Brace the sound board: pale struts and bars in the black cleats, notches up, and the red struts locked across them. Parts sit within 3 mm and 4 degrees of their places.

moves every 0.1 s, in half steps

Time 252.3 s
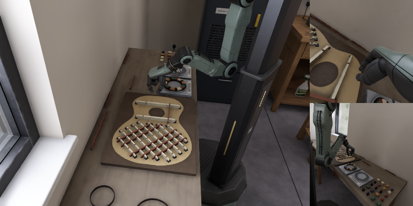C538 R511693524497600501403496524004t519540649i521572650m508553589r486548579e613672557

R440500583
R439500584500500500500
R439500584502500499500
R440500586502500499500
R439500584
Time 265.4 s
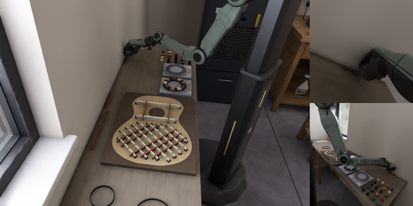C538 R468707647459591506414459531000t524566640i527584650m507549578r487545571e581666579

Ri502509500
Ri502510500
Ri502511500
Ri502513501
Ri501514501
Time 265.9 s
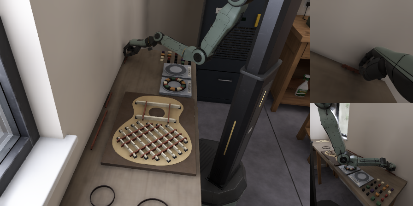C538 R468707647459591506414459531000t524566640i528588650m507549578r487545571e581666579

Ri500514501
Ri500514501
Ri499515501
hold
Ri500512500
Ri501510499
Ri502508499
Ri503508499
R494496502i503510500
R498506504501500502500i503512501
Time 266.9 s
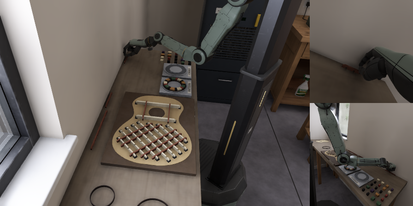C538 R468707647459591506414459531000t524566640i528588649m507549578r487545571e581666579

R501518504i502514501
R500526503i500513501
R495530504499500498500i498511500
R492526503i496506500
R494520502i496503500
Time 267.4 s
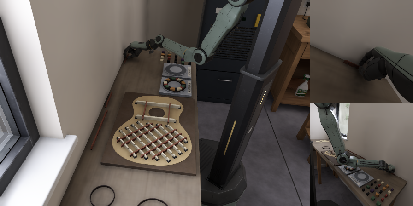C538 R469712647457590506415457531000t524566640i527595650m507549578r487545571e582666579

R494512502i497499500
Ri500496500
R497504502i503494500
Ri505494500
Rt499499501i504497500
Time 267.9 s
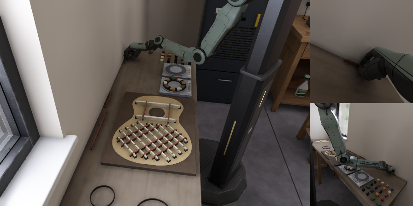C538 R469714648457590506415458531000t525567640i527589650m507548578r487545571e581666580

Ri502501500
Rt498497503i499501500
Rt497496503i497495500
Rt497495503i496491499
Rt496492503i496489498
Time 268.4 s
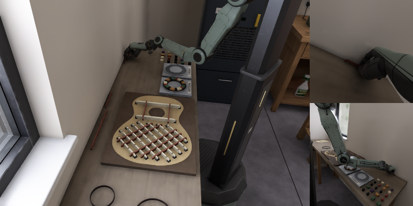C538 R468713648457590506415458531000t524567641i526586650m507548578r487545571e581666580

Rt496491504i498489498
Rt496491504i501490498
Rt496491504i504491498
Rt496492503i504494498
Rt496493503i503496498
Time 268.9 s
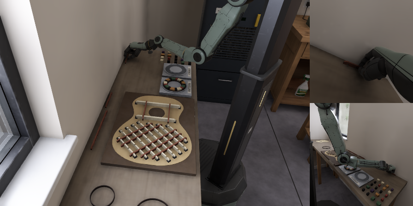C538 R468713648457590506415457531000t523564642i528583650m507548577r487545571e581666580

Rt496495503i502498499
Rt497496502i500501500
Rt497497502i497502501
Rt497497502i496502501
R500508500t497498502i495501501
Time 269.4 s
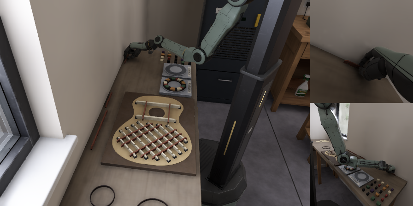C538 R468713648457590506415458531000t523566641i527587650m507548577r487545571e581666580

Rt497497502i496499500
R501506502i498496500
R503502500t498496501i502494498
R507500500t497495501i504495499
R516500498t498495501i504497499
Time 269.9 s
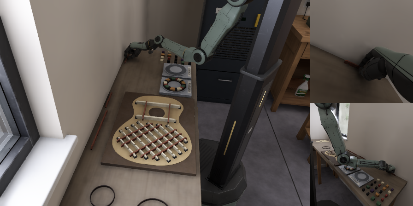C538 R469713647458590506415458531000t522564642i526584650m507548577r487545571e582666579

R523502497t499497500i504497499
R528502497t500500499i503498499
R528504497t501503499i501500499
R525504496t502505499i498502500
R516504498t503507499i496504501
